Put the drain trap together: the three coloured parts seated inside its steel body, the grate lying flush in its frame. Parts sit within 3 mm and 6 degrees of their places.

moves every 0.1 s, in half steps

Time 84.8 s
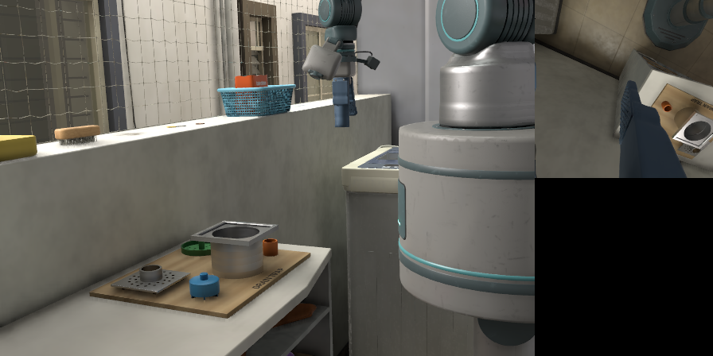C510 R542529595500600500471500404090e566392539

R501498497500500500460
R492508488500496500460
R479522473500488500460
R462540457500484500460
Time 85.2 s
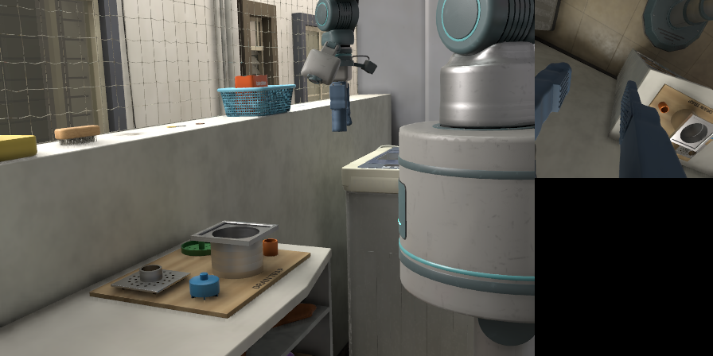C510 R540531593500600500474500403061e564393539

R452552445500482500500
R446562439500482500500
R444562438500482502500
R445562438500482502500
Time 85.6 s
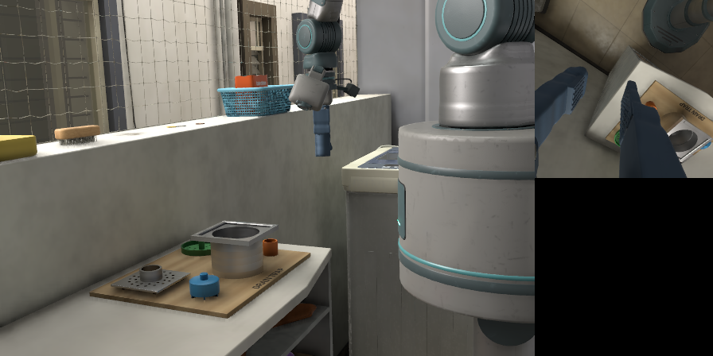C510 R528545581500600500488500401044e554397541

R445562437500482502500
R443564438500482502500
R443562438500482502500
R443562436500482502500
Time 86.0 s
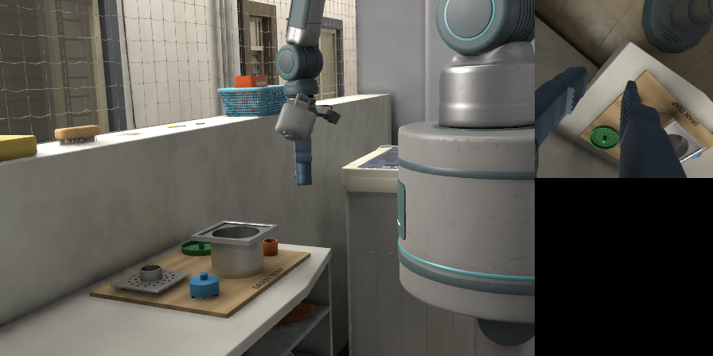C510 R516558569500600500501500400044e541405542

R443562436500482502500
R443562439500482502500
R443560439500482500500
R449554443500482500500
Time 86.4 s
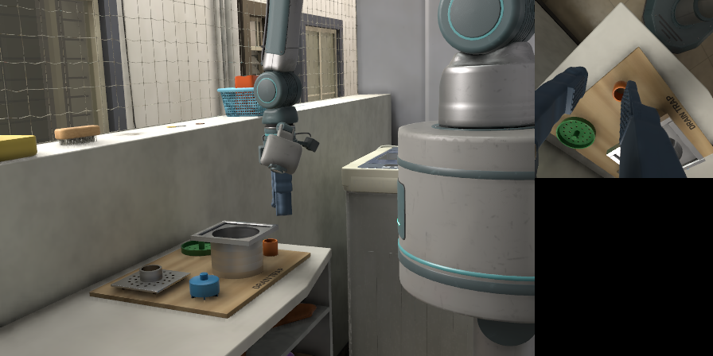C510 R505570558501600500512500401044e526415540

R458546451500482502500
R472528469500486502500
R490512486
hold
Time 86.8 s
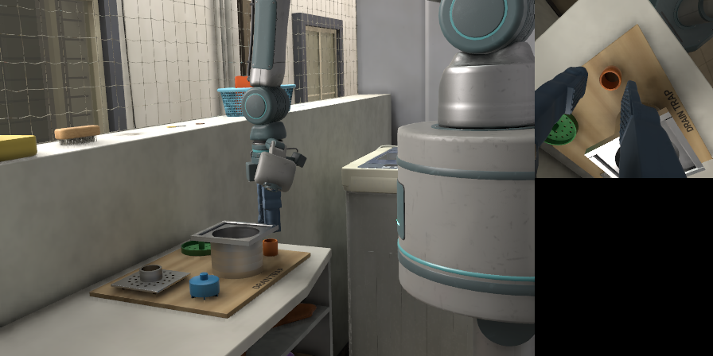C510 R499577551501600501522500402044e518421537

R502496498500500502500
hold
hold
hold
hold
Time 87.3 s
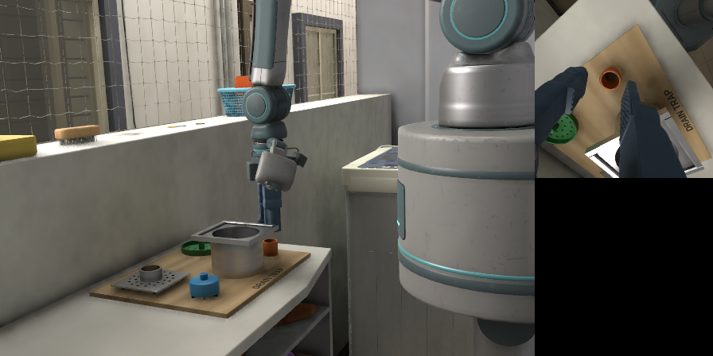C510 R499577551500600500522500402044e518421537

hold
R503496497
hold
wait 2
R500516500
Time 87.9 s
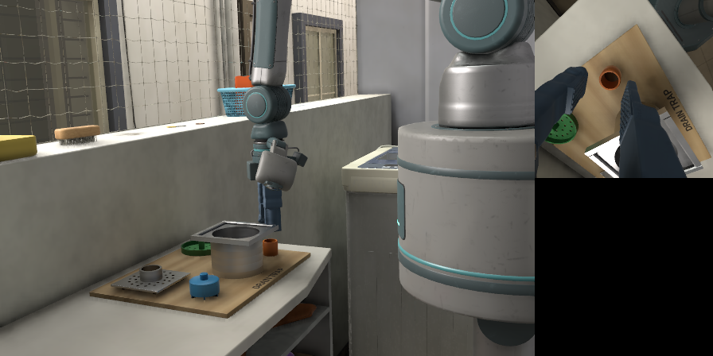C510 R499577551500600500522500402044e518421537

R498532502
R498544502
R500542500
R502532498
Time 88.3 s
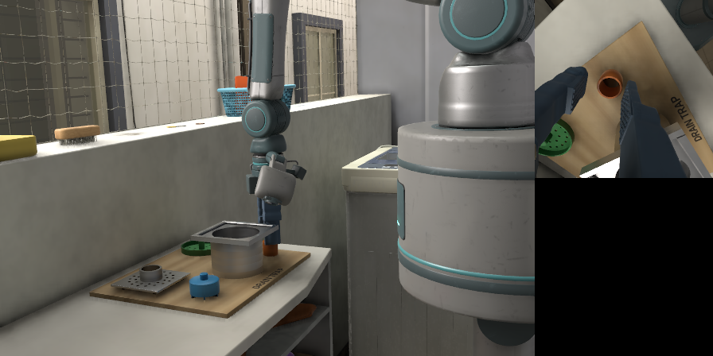C510 R498585552500600500522500402044e515428540

R502520498
R502508498
R500502498
R500498498
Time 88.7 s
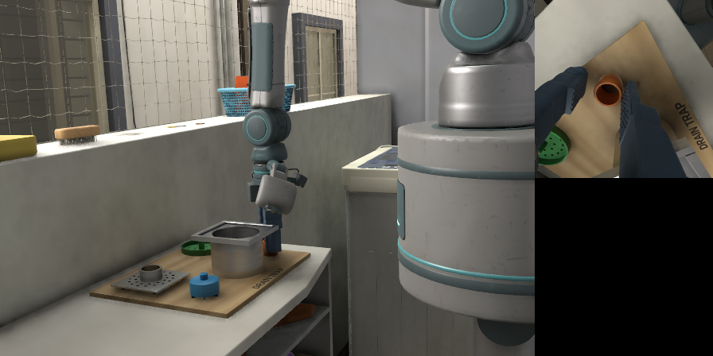C510 R499588552500600500522500402044e513431541

R501498496500500500477
hold
hold
R502498498
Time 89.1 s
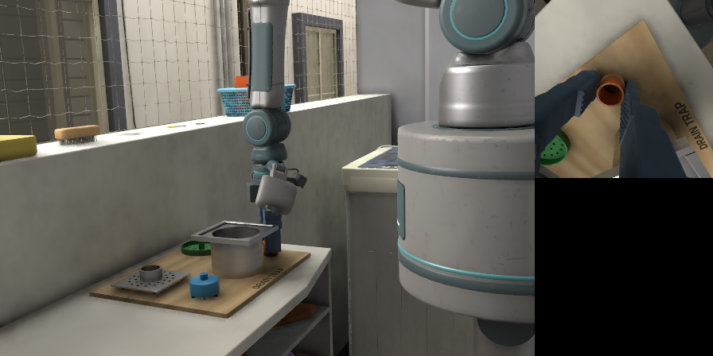C510 R498588552500600500522500402030e513431540

hold
hold
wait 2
R500470498
R500440498
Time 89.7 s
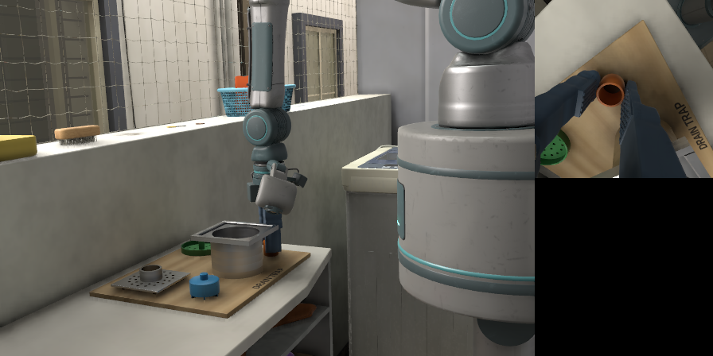C510 R499587552500600500522500402030e514429540

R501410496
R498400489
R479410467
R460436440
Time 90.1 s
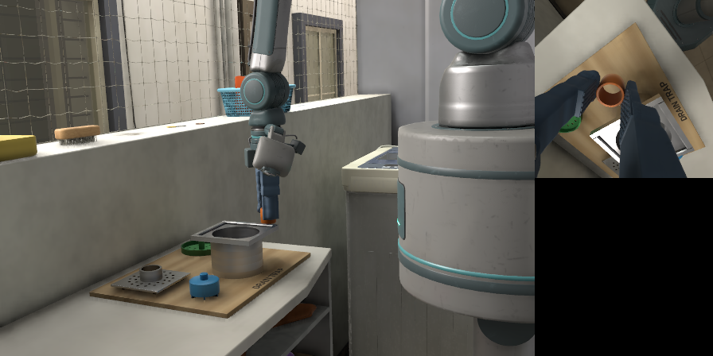C510 R498570550500600500522500402030e521414532

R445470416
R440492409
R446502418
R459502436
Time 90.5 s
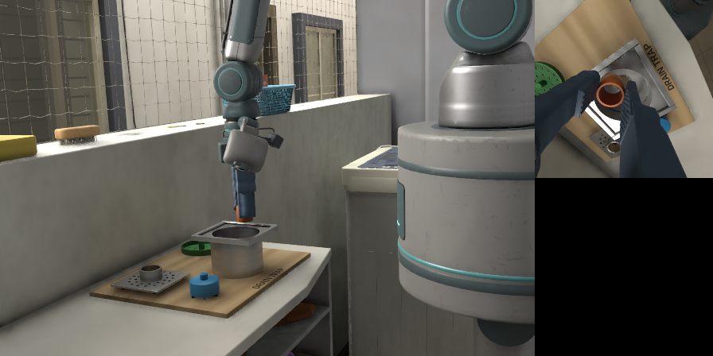C510 R487565534501600501522501402030e516412519

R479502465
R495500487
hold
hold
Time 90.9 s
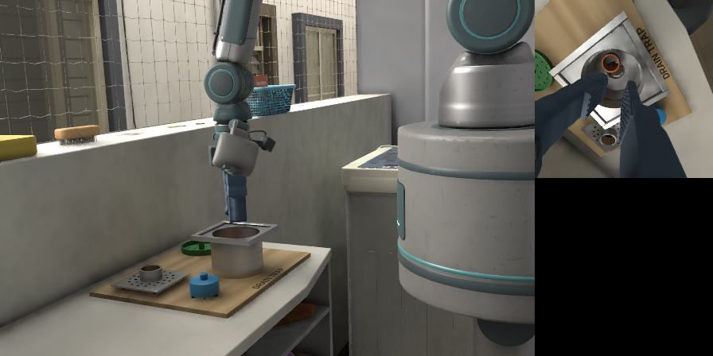C510 R483565528500600500522500402021e514412516

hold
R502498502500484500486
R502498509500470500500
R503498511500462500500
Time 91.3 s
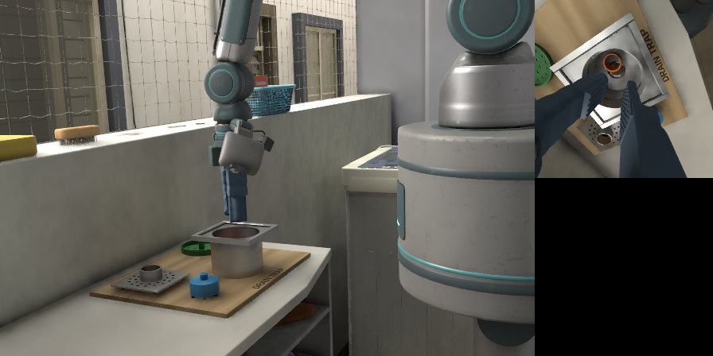C510 R483565529500600500532500405021e515413516

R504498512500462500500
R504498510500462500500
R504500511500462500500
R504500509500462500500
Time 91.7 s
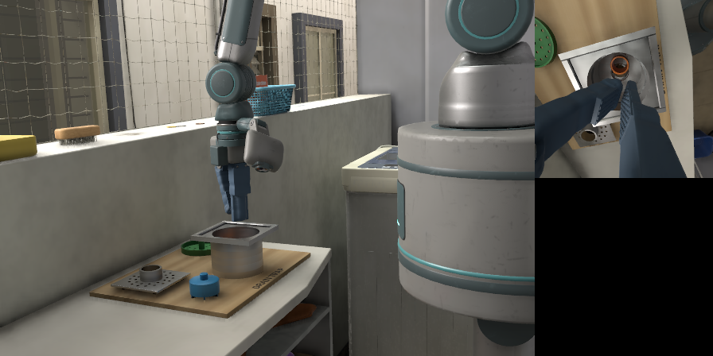C510 R483565531500600500556500417004e515413518

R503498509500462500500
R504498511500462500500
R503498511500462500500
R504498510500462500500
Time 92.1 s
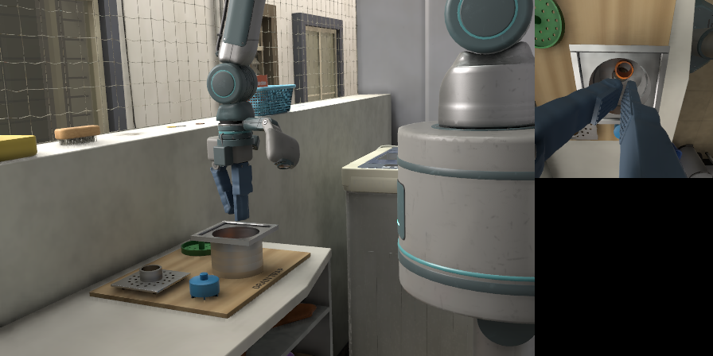C510 R484566534500600500577500436004e515413520

R503498510500462500500
R503502508503462500500
R503506505503462501500
R501508502500462500500
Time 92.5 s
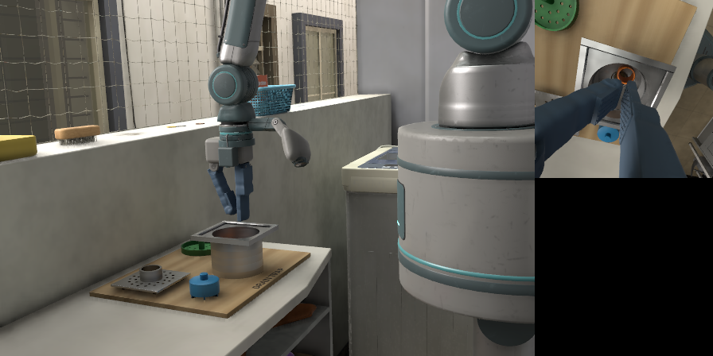C510 R484567535500600500591500459004e515414521

R503508501500462500500
R502508499500462500500
R501510498500462500500
R502510498500462500500
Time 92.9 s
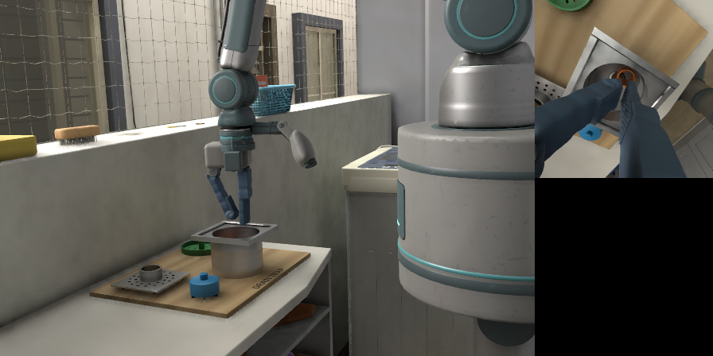C510 R484569535500600500599500485004e514416522

R502510500500464500500
R502508500500464500500
R502510500500464500500
R502516498500468500500
